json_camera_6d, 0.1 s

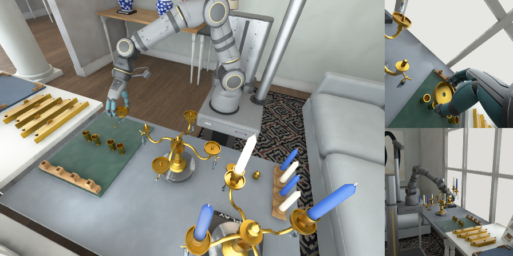R -267 -65 672, -6 71 70, -46 60 -65, 49, tips 13 10 104, 20 71 105, 5 71 105. Base. Camera 656, 7 -71 -70
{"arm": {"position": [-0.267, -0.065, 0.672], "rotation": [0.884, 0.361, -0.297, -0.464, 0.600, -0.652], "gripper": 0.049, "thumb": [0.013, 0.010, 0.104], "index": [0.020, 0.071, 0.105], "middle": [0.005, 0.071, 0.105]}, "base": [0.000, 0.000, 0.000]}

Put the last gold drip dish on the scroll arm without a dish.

{"arm": {"position": [-0.204, -0.052, 0.640], "rotation": [0.922, 0.297, -0.250, -0.386, 0.629, -0.675], "gripper": 0.034, "thumb": [0.014, 0.019, 0.103], "index": [0.019, 0.066, 0.105], "middle": [0.005, 0.065, 0.104]}, "base": [0.000, 0.000, 0.000]}
